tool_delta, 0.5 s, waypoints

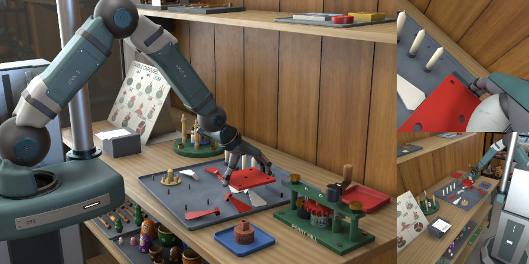R 120 563 1273, 1 100 1, 90 -1 45, 96, tips 16 -21 118, 21 112 121, 4 108 125. Base. Camera 637, -1 31 95, 100 3 0

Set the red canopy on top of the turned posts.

R404395463502500523500t498504501i500494502m500493501 B500500500
